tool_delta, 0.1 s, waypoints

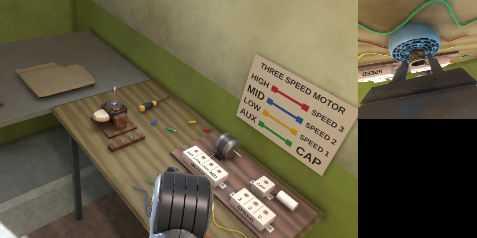R 156 815 704, 36 74 56, -84 0 55, 53. Base. Camera 869, 9 60 80, 99 -14 0

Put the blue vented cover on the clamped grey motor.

R500500506500500500500
